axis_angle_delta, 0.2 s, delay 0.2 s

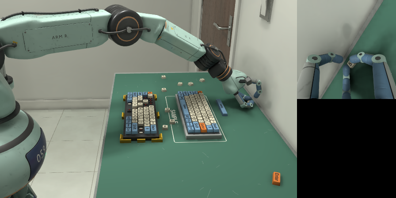R 803 292 22, 74 -2 -67, -67 3 -74, 19, tips 0 -18 132, 15 8 132, -15 8 132. Base. Camera 379 -752 540, 3 90 -43, 100 -4 0

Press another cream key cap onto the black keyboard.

gripper: 1.7; thumb: 0.0 0.0 0.0; index: -0.1 0.0 0.0; middle: 0.1 0.0 -0.1
base: 0.0 0.0 0.0
